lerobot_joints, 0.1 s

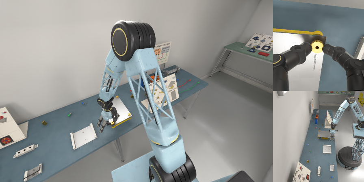R joints -3 33 18 126 -23 24 -61, 550 162 125, 0 1 -100, -19 98 1, 20, tips 0 -25 175, 30 106 171, 0 18 177, -30 105 171. Torso joints 630. Base. Camera 18 170 928, 67 -30 -68, -40 -92 0
{"j1.pos": -2.9, "j2.pos": 33.1, "j3.pos": 17.9, "j4.pos": 125.8, "j5.pos": -23.5, "j6.pos": 24.1, "j7.pos": -61.2, "grip.pos": 13, "thumb_x.pos": 0.0, "thumb_y.pos": -25.2, "thumb_z.pos": 175.4, "index_x.pos": 30.3, "index_y.pos": 106.1, "index_z.pos": 170.7, "middle_x.pos": 0.0, "middle_y.pos": 17.7, "middle_z.pos": 176.8, "ring_x.pos": -30.3, "ring_y.pos": 104.9, "ring_z.pos": 171.2, "t1.pos": 629.9, "forward.pos": 0.0, "left.pos": 0.0, "turn_left.pos": 0.0}

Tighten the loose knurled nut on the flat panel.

{"j1.pos": -9.0, "j2.pos": 32.2, "j3.pos": 10.7, "j4.pos": 126.1, "j5.pos": -14.3, "j6.pos": 22.6, "j7.pos": -40.5, "grip.pos": 3, "thumb_x.pos": 0.0, "thumb_y.pos": -14.1, "thumb_z.pos": 172.1, "index_x.pos": 30.3, "index_y.pos": 98.5, "index_z.pos": 175.2, "middle_x.pos": 0.0, "middle_y.pos": 4.2, "middle_z.pos": 171.5, "ring_x.pos": -30.3, "ring_y.pos": 97.4, "ring_z.pos": 175.7, "t1.pos": 629.9, "forward.pos": -0.1, "left.pos": 0.0, "turn_left.pos": 0.0}
